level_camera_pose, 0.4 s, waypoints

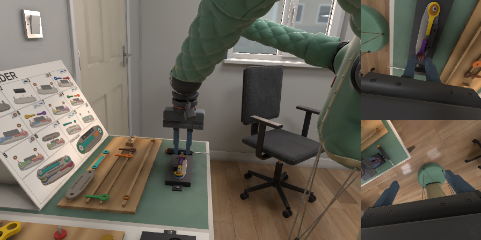R 143 76 916, 0 100 0, 34 0 94, 110. L 19 324 690, 0 100 1, -100 -1 8, 23. Base. Camera 1190, 1 32 95, 100 -4 0
R536519479500600500534500594110 L505581423500600501400499508023 B500500500

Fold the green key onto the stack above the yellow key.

L499578416500600500401500486022
